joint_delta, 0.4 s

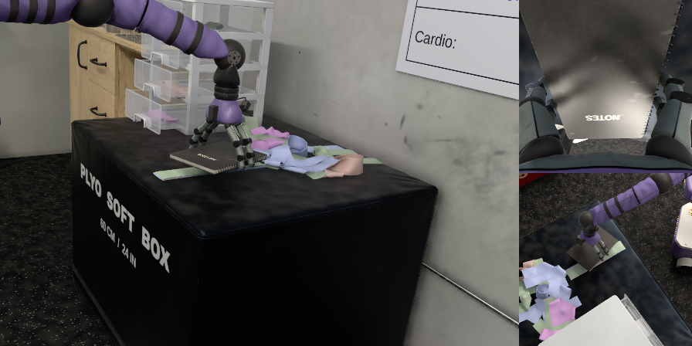R joints -57 84 -42 37 45 69 58, 540 484 655, 0 0 -100, 90 -44 0, 126, tips 18 -83 141, 18 83 141, -18 82 141, -18 -83 140. Torso joints 443. Camera 839 -769 1068, -15 93 -33, 98 19 10

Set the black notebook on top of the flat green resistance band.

R486525489443509518678500t500539509i500438507m500441507r500561508
